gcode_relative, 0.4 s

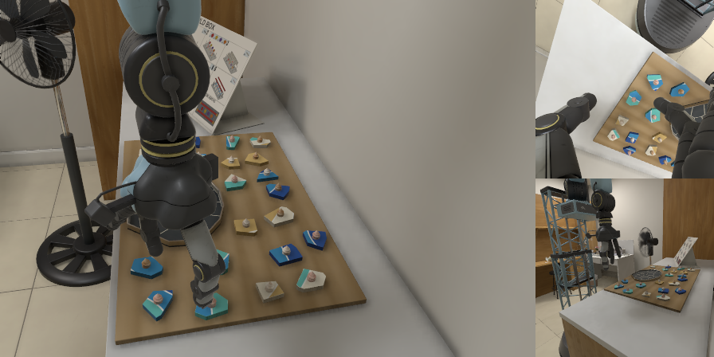R 487 -211 191, 0 0 -100, -41 91 0, 92, tips 0 -58 176, 30 125 157, 0 58 178, -30 125 157. Base. Camera 441 -645 615, 30 78 -54, 94 -32 6

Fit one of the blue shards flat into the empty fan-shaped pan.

G91 G1 X-1.9 Y8.6 Z-8.4 A0.1 B0.0 C1.8 S84.2
M100 (thumb) 0.0 -1.0 -0.5
M100 (middle) 0.0 -3.7 0.0
